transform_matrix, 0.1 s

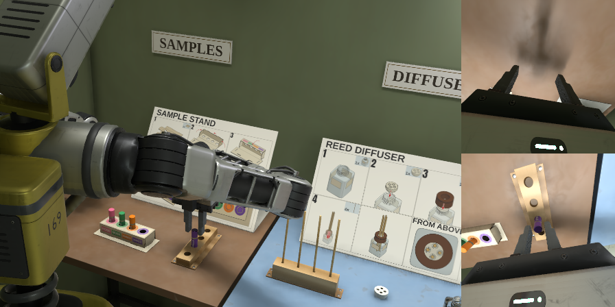R 398 -221 79, 0 0 -100, -29 -96 0, 26. L 583 136 61, 0 0 -100, 96 -29 0, 75. Base. Camera -652 -402 782, 91 8 -41, 11 -99 5
right matrix: 0.958 -0.287 0.000 0.398 -0.287 -0.958 -0.002 -0.221 0.001 0.001 -1.000 0.079; gripper: 0.026
left matrix: 0.290 0.957 -0.002 0.583 0.957 -0.290 -0.004 0.136 -0.005 -0.001 -1.000 0.061; gripper: 0.075
base: 0.000 0.000 0.000

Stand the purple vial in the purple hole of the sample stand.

right matrix: 0.958 -0.287 0.001 0.398 -0.287 -0.958 -0.003 -0.221 0.001 0.003 -1.000 0.067
